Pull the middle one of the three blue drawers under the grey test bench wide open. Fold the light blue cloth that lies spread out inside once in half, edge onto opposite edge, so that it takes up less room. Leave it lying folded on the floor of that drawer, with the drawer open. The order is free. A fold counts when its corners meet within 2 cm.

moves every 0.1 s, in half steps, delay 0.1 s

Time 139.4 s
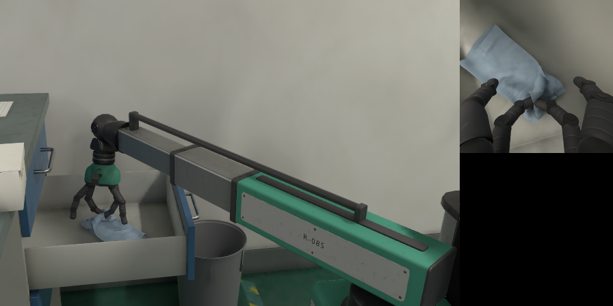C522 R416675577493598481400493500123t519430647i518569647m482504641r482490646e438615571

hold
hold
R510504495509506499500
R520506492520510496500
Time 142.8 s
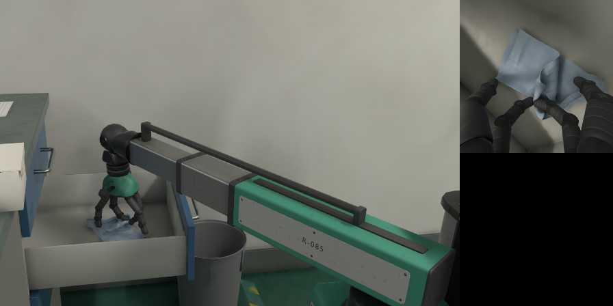C522 R434678571507600498405507530123t519430647i518569647m482503641r482489646e448616555

hold
hold
Rm500504504r500490500
hold
Rr500490500
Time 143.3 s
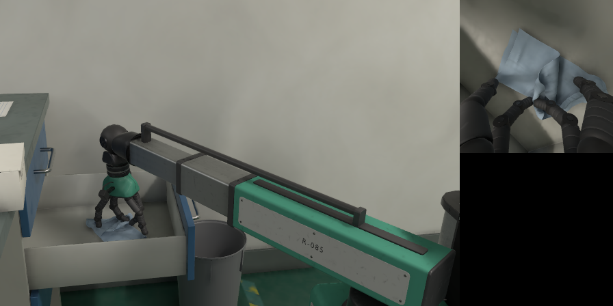C522 R434678571507600498405507530123t519430647i518569647m482504642r482486646e448617555

Rm500504503r500488501
Rr500488501
hold
Rm500501501
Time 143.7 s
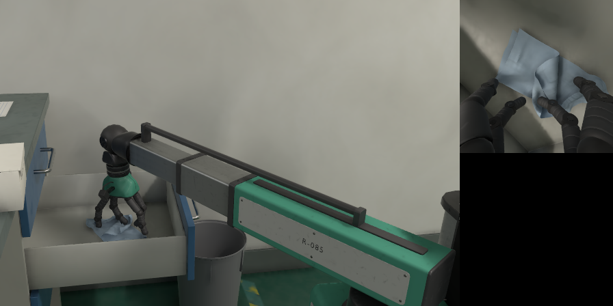C522 R434678571507600498405507530123t519430647i518569647m482509646r482472647e448617555

hold
hold
R500494500
R500482500e500482500
R500468500e500468500
